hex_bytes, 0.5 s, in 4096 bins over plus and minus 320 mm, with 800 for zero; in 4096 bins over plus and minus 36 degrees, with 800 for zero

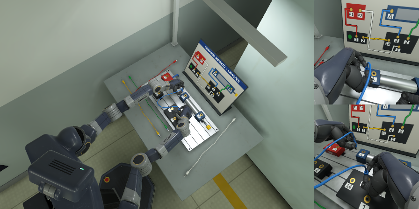R 87 1302 502, -42 78 46, 74 0 67, 2, tips 17 34 107, 18 57 108, 7 45 63, -10 43 56, -22 42 51. L 114 1278 626, 55 78 -29, -47 0 -89, 2, tips 18 -34 106, 18 -58 108, 6 -45 63, -10 -43 56, -22 -42 51. Base. Camera 1382, -4 92 38, 100 4 0

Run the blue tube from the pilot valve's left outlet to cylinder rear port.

7D27FB83E800800800FFF800800800800800800800800800800800800800800800800800800800800800FFF800800800800800800800800800800800800800800800800800800
